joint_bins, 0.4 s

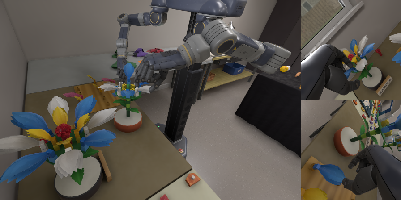R joints 61 76 -120 111 72 -28 -40, 396 -113 165, 32 -2 -95, 5 100 0, 14, tips 15 26 124, 16 68 125, 7 43 74, -10 40 66, -21 39 59. L joints 87 83 -77 92 107 -51 -28, 522 379 405, 31 -15 -94, -84 41 -35, 19, tips 15 -23 125, 15 -71 126, 7 -44 75, -10 -40 66, -21 -39 59. Torso joints 718. Base. Camera 737 711 625, -48 -67 -57, -84 53 9

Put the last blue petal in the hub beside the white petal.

133 91 97 107 88 144 127 37 128 128 128 128 128 128 128 128 128 128 128 128 128 128 128 128 128 128 128 128 128 128 50 128 128 128 128 128 128 128 128 128 128 128 128 128 128 128 128 128 128 128
